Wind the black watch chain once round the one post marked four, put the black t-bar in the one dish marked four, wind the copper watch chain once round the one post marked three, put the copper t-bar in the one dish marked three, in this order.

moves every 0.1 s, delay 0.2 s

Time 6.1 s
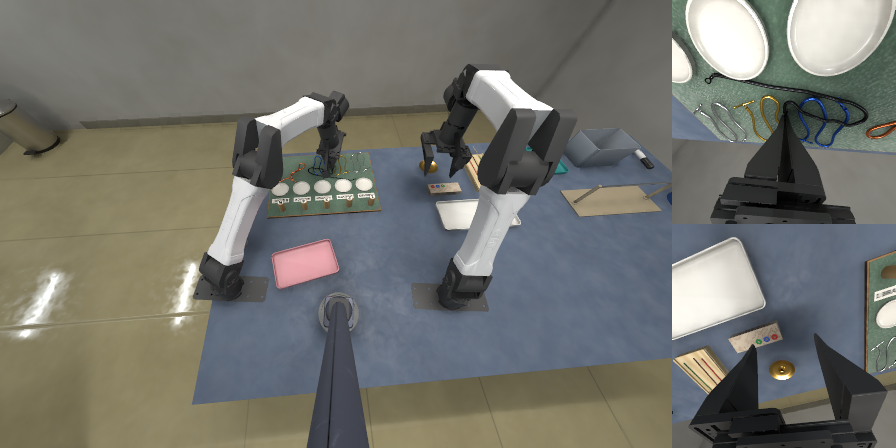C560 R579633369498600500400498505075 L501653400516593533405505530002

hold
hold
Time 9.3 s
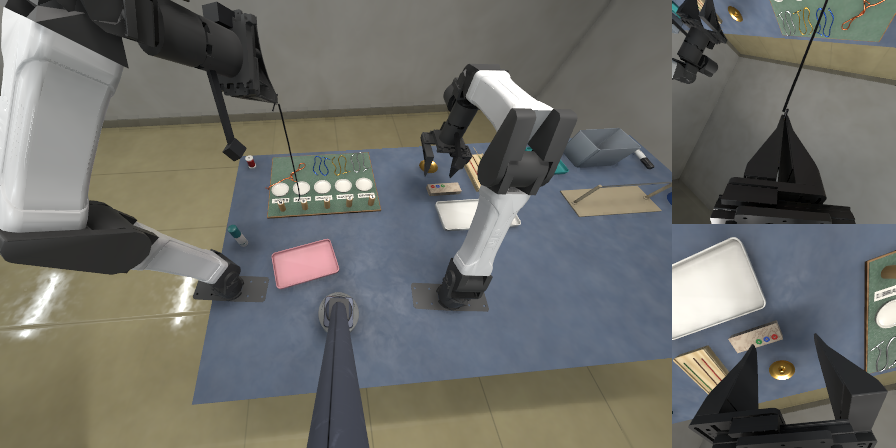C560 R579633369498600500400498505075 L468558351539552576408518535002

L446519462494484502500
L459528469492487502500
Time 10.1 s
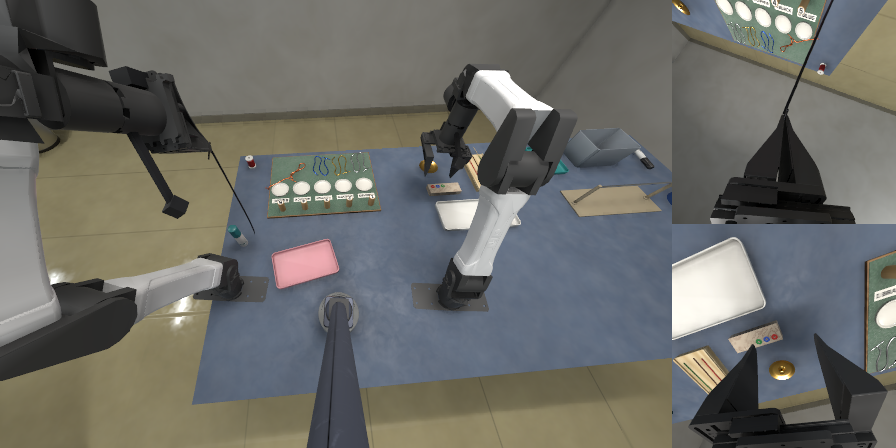C560 R579633369498600500400498505075 L442575335515566574401516506002

L500516500492502503500
hold
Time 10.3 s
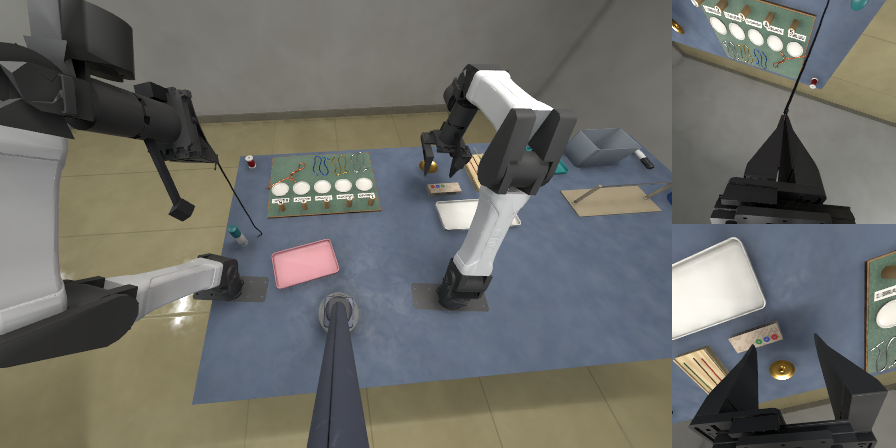C560 R579633369498600500400498505075 L443581336514573567401514506002

L500506498
hold
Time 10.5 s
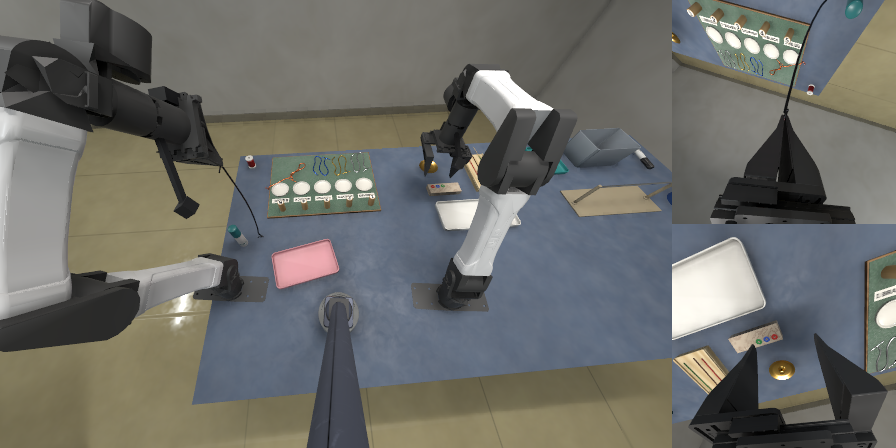C560 R579633369498600500400498505075 L443582336514574566401513506002

hold
hold
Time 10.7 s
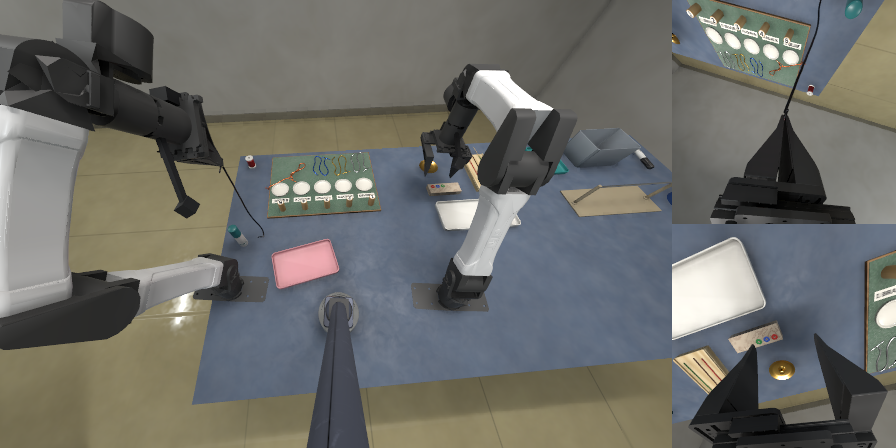C560 R579633369498600500400498505075 L443582336513574566401513506002

L507500503503504499500
L516499511508508497500
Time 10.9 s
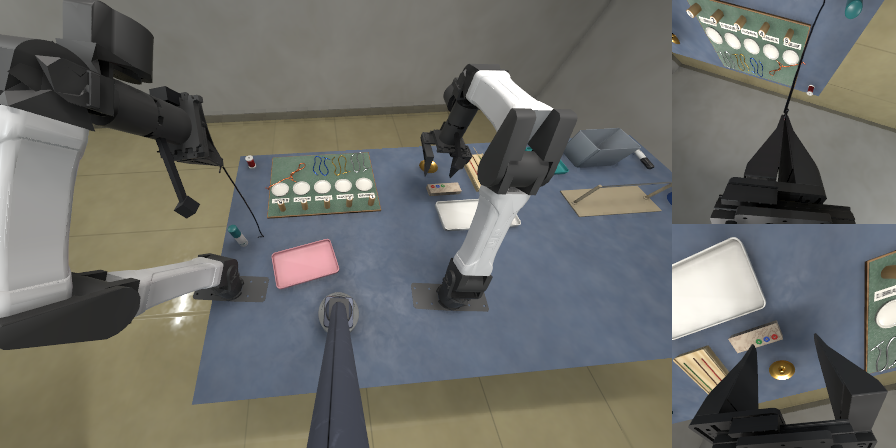C560 R579633369498600500400498505075 L443582336513574566401513506002

L529514524506512498500
L542531535501515499500
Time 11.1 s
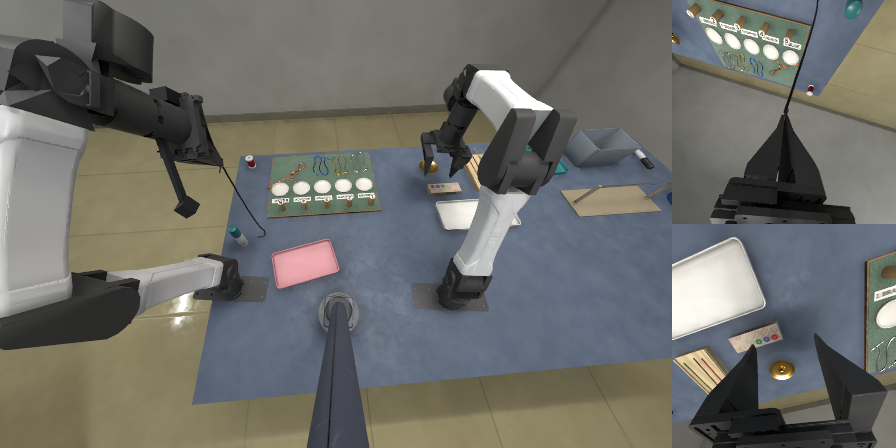C560 R579633369498600500400498505075 L443582336514574566401513506002

L551548542495517501500
L555560546491516503500
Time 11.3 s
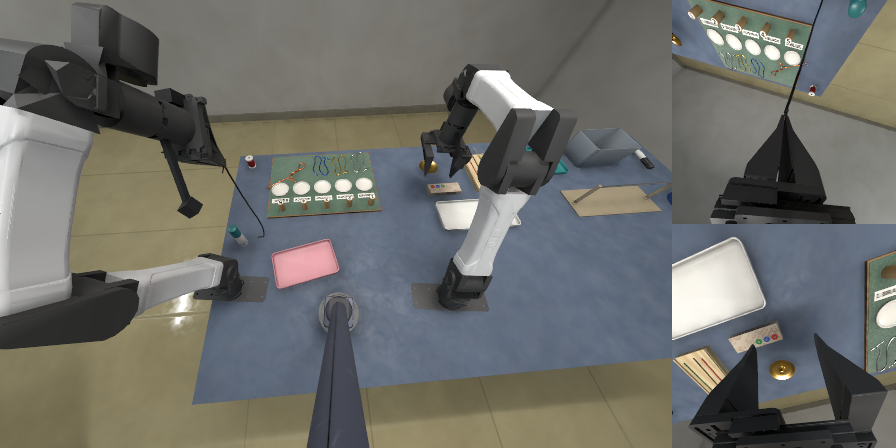C560 R579633369498600500400498505075 L446585338517573566401513511002

L554562545491515504500
L551560542491513504500
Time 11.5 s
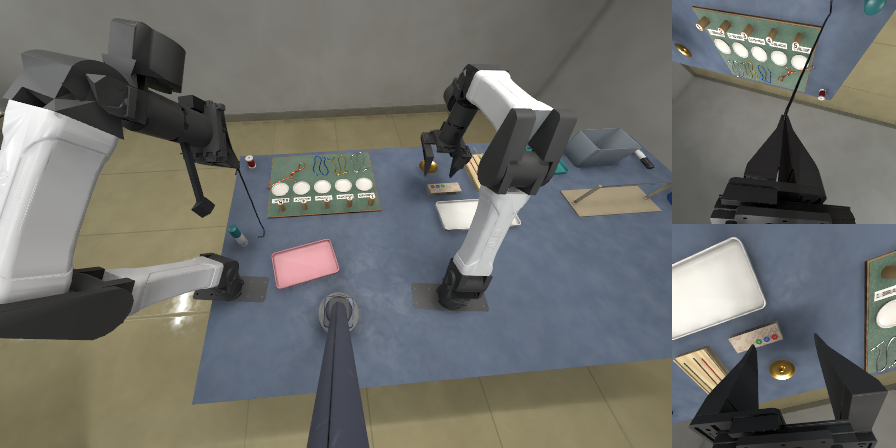C560 R579633369498600500400498505075 L452592343521576561403512519002

L542550545493509504500
L532542548494504503500
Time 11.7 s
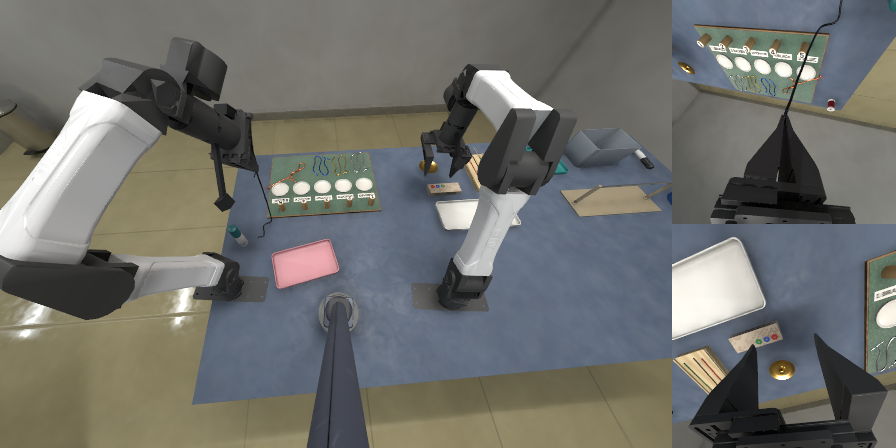C560 R579633369498600500400498505075 L459602348523582553404511524002

L526541550494502503500
L526541549493502503500
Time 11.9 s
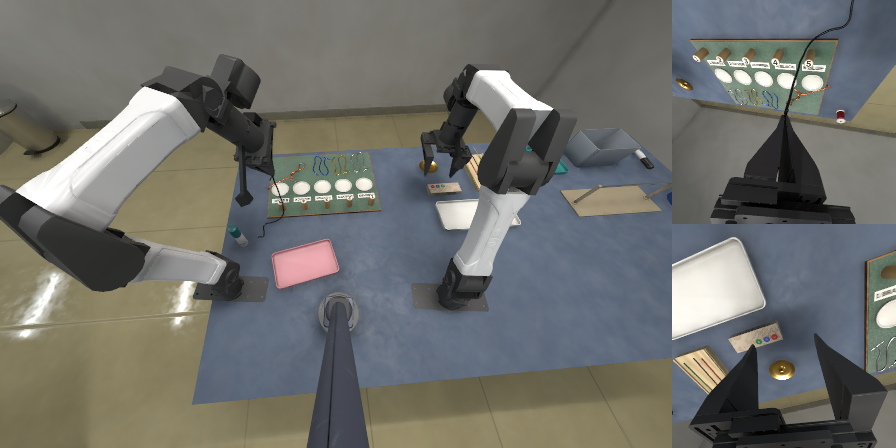C560 R579633369498600500400498505075 L465610354522585548404509527002

L534538543494505503500
L543538532494508503500
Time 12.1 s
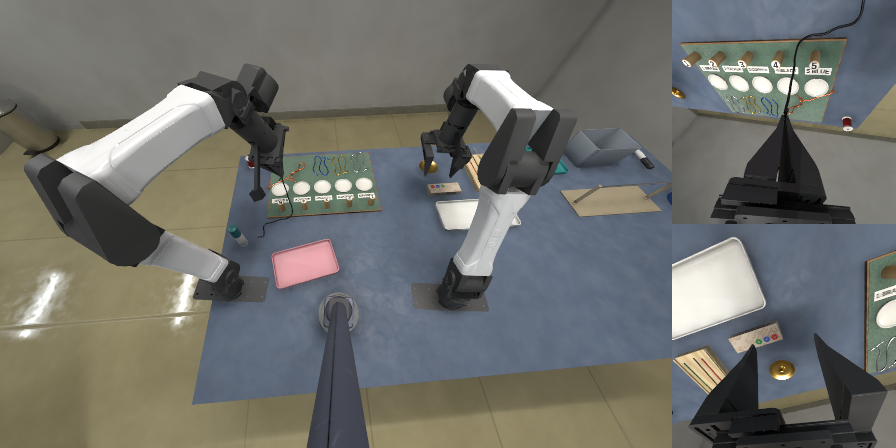C560 R579633369498600500400498505075 L467618360519589542404508526002

L550538518494511503500
L554540504493514504500
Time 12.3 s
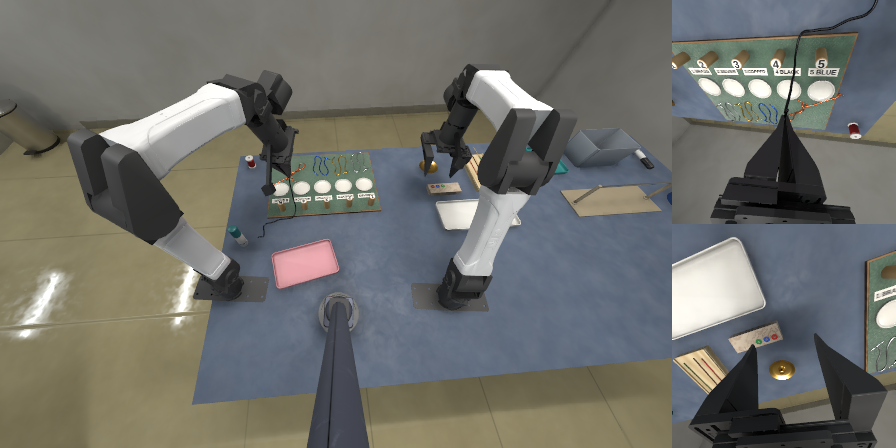C560 R579633369498600500400498505075 L471625366517591537404507527002

L547542489492514505500
L536541479491513506500
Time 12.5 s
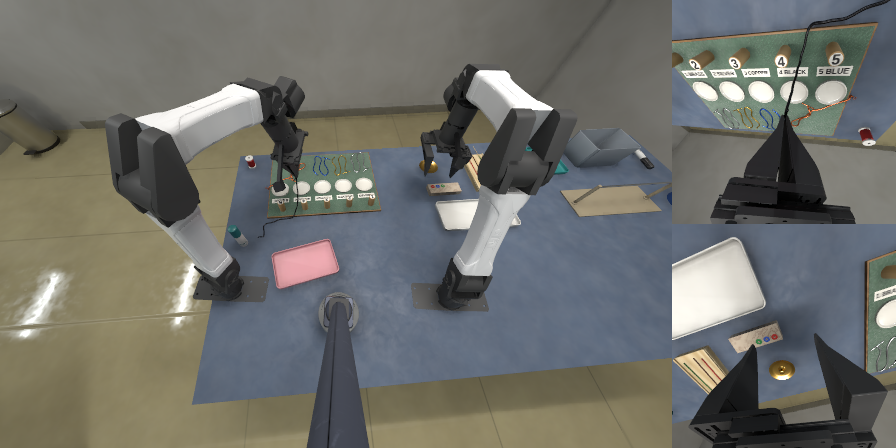C560 R579633369498600500400498505075 L478631368517593532405506531002

L522526471493512505500
L510511466495510504500
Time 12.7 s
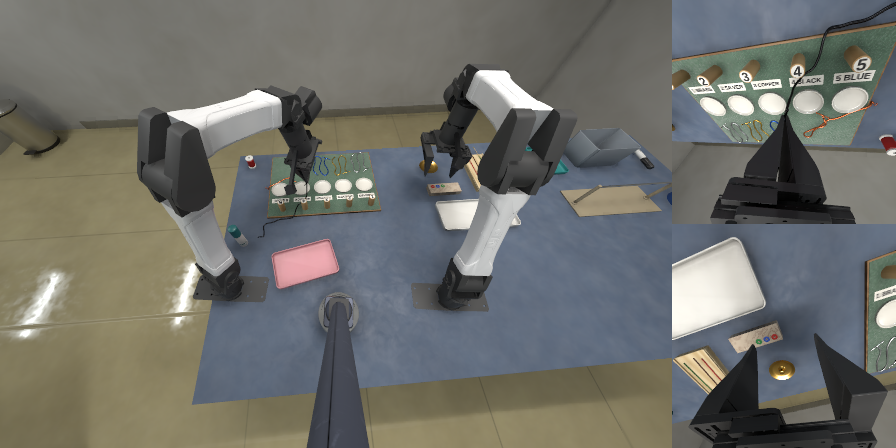C560 R579633369498600500400498505075 L485637365516595527408505538002

L496506461494507504500
L482504459493504505500
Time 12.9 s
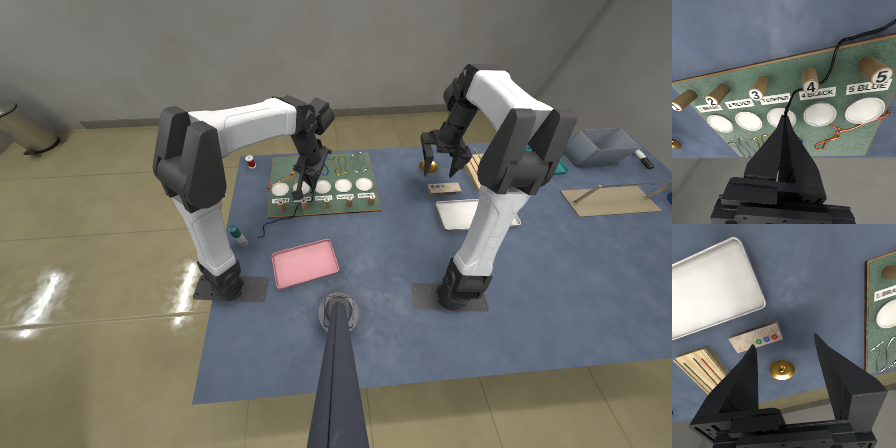C560 R579633369498600500400498505075 L489640362515596523410504543002

L469498465493499505500
L459493474494495504500
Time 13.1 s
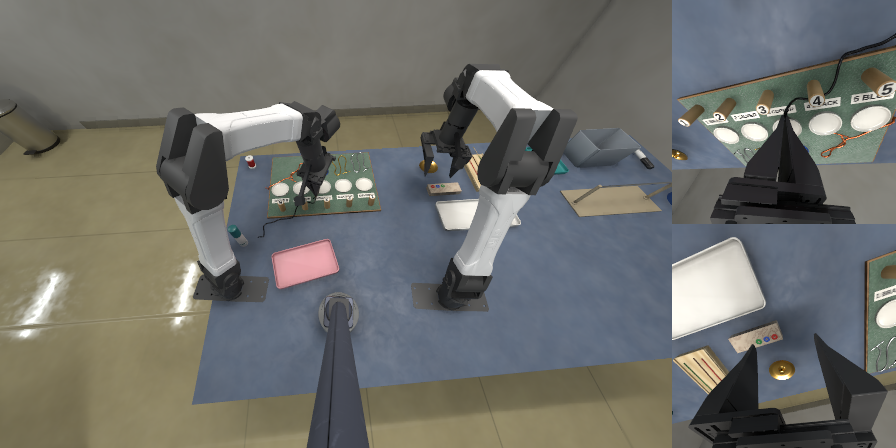C560 R579633369498600500400498505075 L489643356513597519411503546002

L454492486494490504500
L452494497493487504500
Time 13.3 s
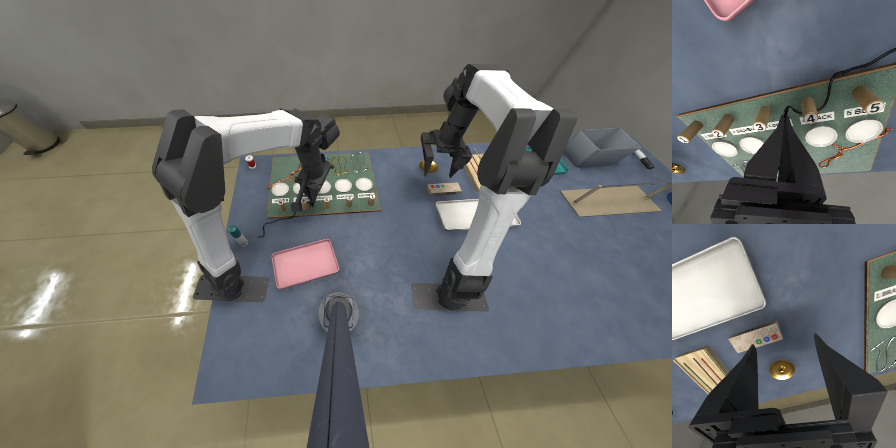C560 R579633369498600500400498505075 L485644352511598515411503546002

L457499511492486505500
L467503521491487505500
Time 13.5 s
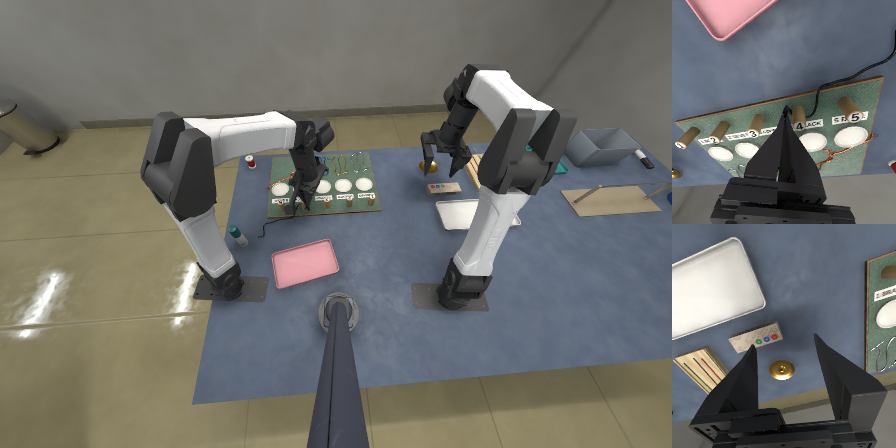C560 R579633369498600500400498505075 L479643350508599514409502542002

L480506530491490505500
L493510539492493504500
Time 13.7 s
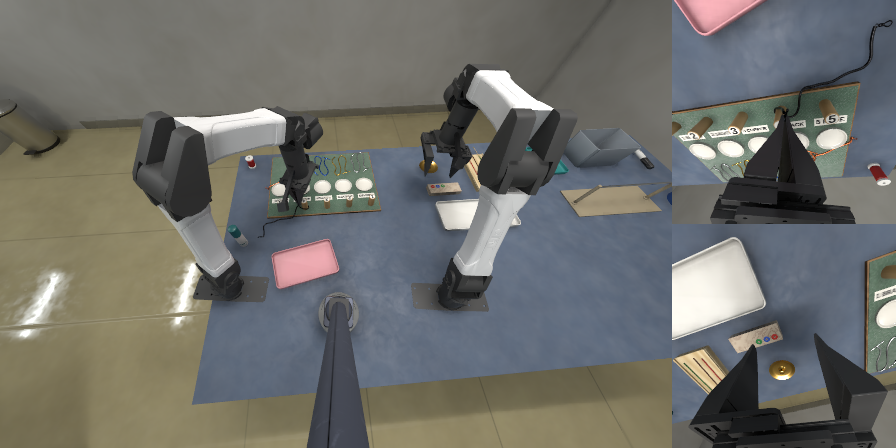C560 R579633369498600500400498505075 L472643352505599512406501534002

L500518541493495503500
L503523539494496502500
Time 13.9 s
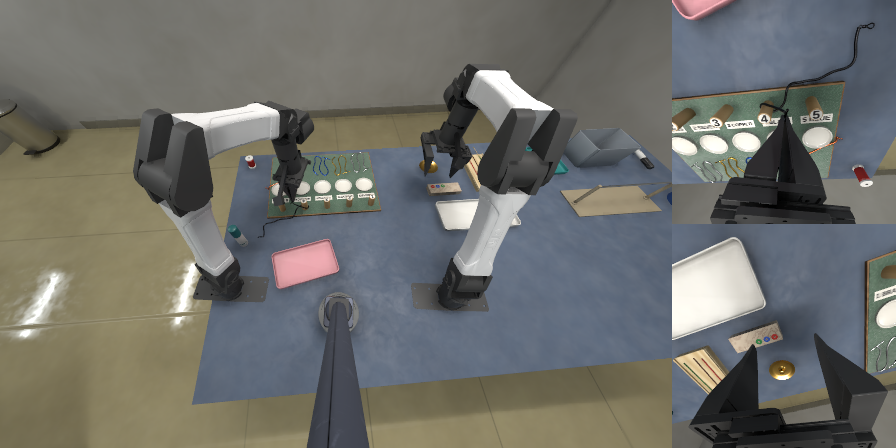C560 R579633369498600500400498505075 L469643358503600509404500528002

L505524538495497502500
L507524536496498501500
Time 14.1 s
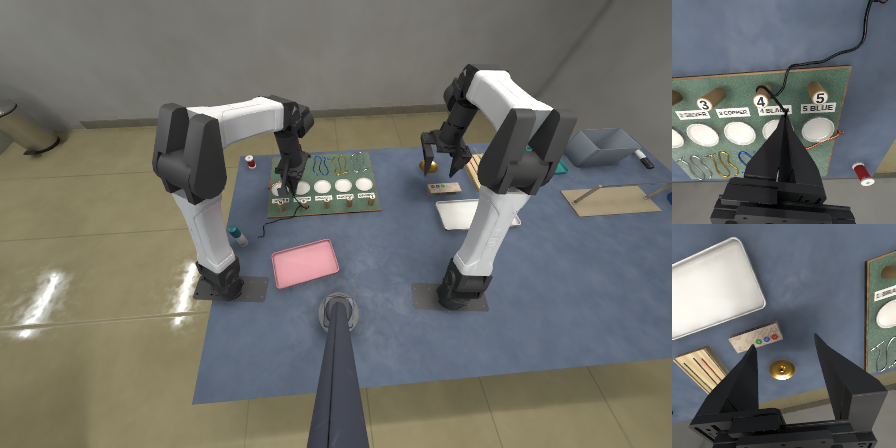C560 R579633369498600500400498505075 L470646364501600507403499525002

L508523534499499500500
L508522530501499498500
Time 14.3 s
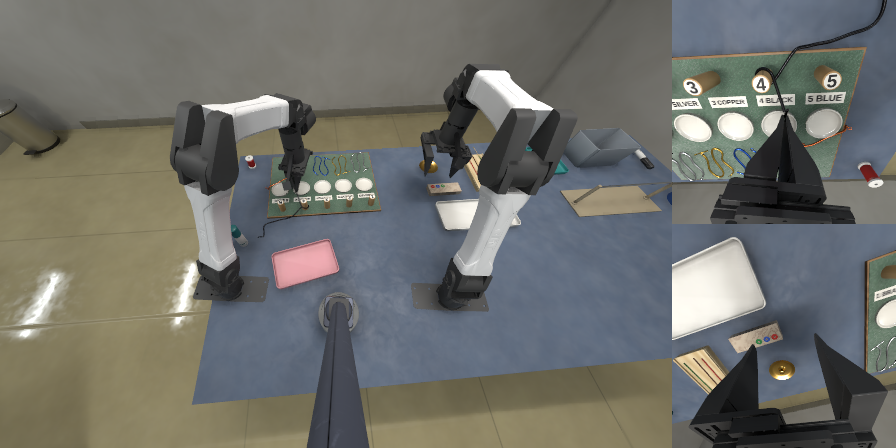C560 R579633369498600500400498505075 L471649370500600506403499523002

L503520520
L500519512500499499500
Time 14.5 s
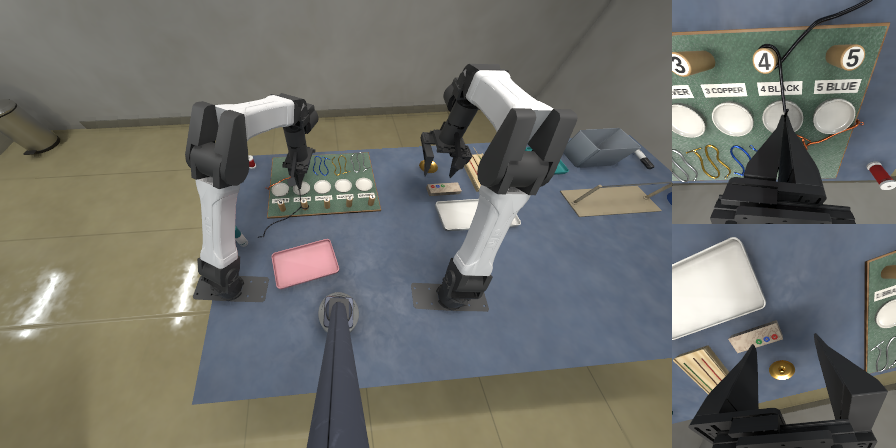C560 R579633369498600500400498505075 L472652375500600506403499523002

L499517508499500499500
L499515506
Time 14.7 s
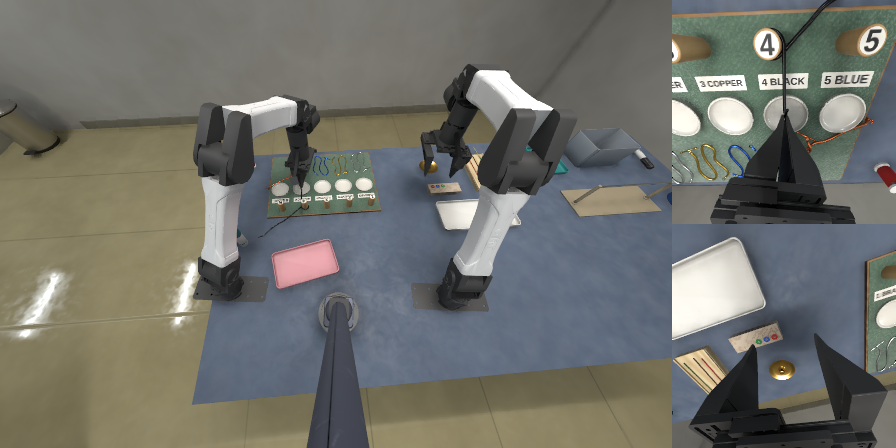C560 R579633369498600500400498505075 L473655377500600505402499522002

hold
L499514505499500500500
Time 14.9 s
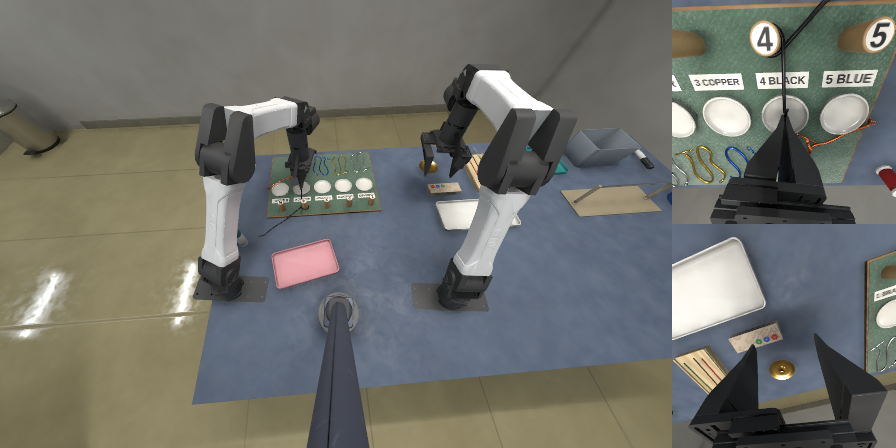C560 R579633369498600500400498505075 L472655377500600505402499522002

hold
hold
hold
hold
hold
L499510507501500500500
L499507509502499501500
L499507511503499501500
L498508513
L498508513503499501500
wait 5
L496504506501498502500
L495502503499498503500
L496503508501498502500
L498506514503498501500
L498511512502498502500
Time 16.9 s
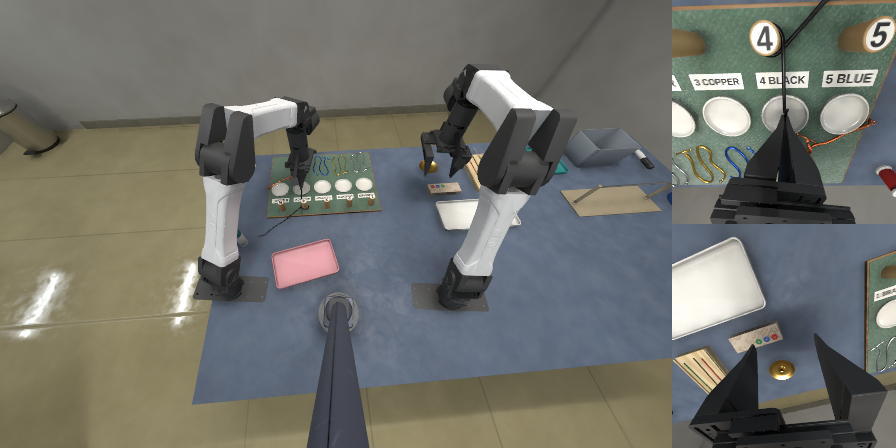C560 R579633369498600500400498505075 L472655377500600505402498522002

L496516508501497502500
hold
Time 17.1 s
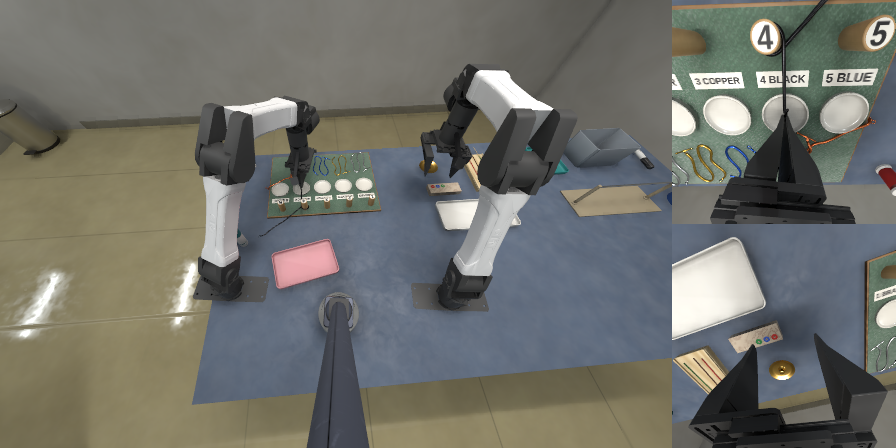C560 R579633369498600500400498505075 L472655378500600506402499522002

hold
L496514507500498502500
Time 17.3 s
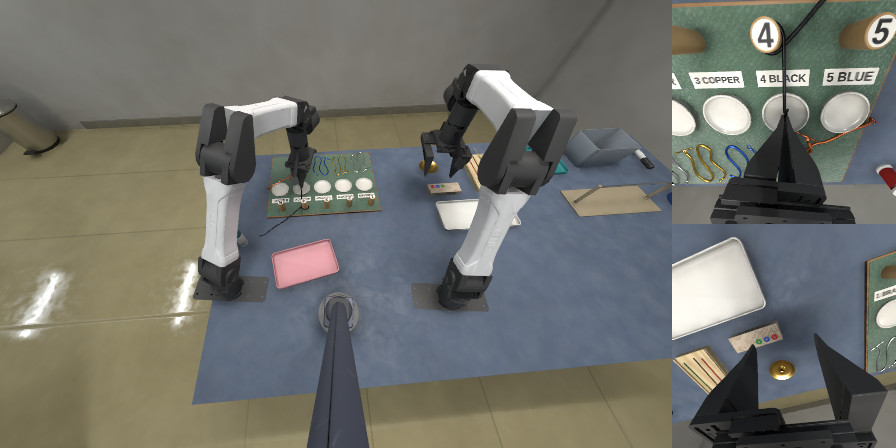C560 R579633369498600500400498505075 L472655378500600506402498522002

hold
hold
hold
L496514507
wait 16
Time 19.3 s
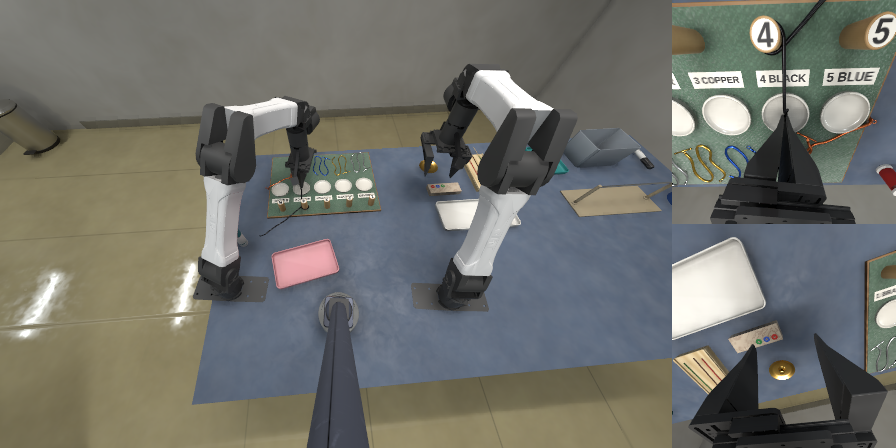C560 R579633369498600500400498505075 L472655378500600506402498521002

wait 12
L496514506500498502510
hold
hold
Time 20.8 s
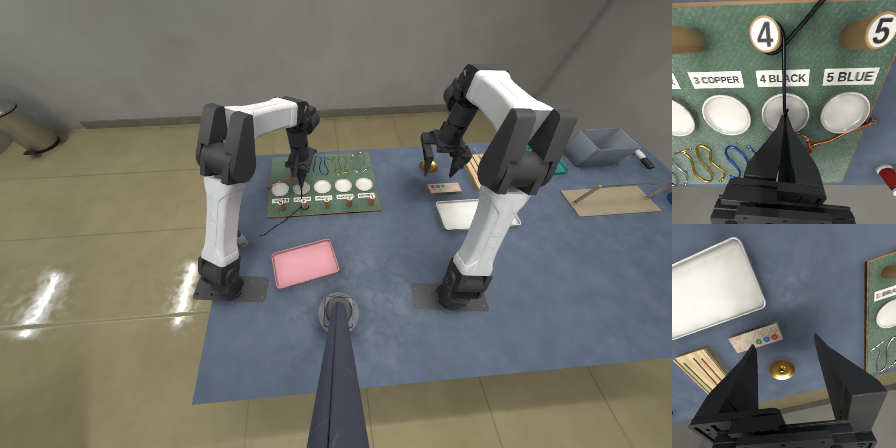C560 R579633369498600500400498505075 L472655378500600506402498521002

hold
L495510505
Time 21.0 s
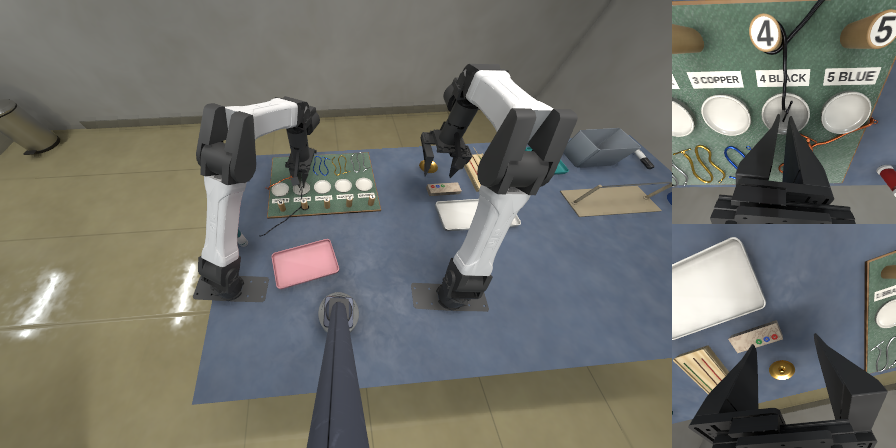C560 R579633369498600500400498505075 L472656378500600506402498521012

L494496499499495503500
L492479492497492504500
